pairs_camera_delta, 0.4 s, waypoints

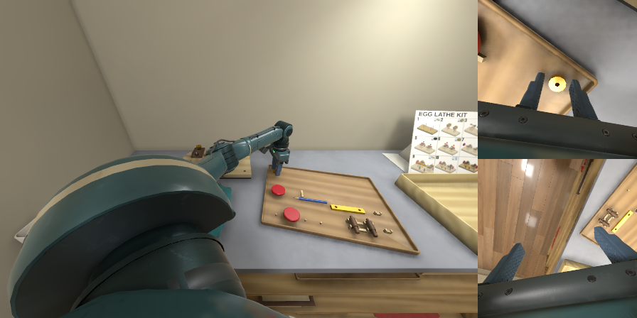R 430 92 154, 0 82 57, -54 -48 69, 110. L 177 53 761, -1 83 56, -17 -56 81, 40. Base. Head 57 34. Camera 497, 0 -83 -57

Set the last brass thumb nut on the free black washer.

R: position x=+0 y=+0 z=+0 | L: position x=+0 y=+0 z=+0 rotation rx=+0.1 ry=+0.3 rz=-0.4 grip=-40 | base forward=+0 left=+0 turn_left=+0.0
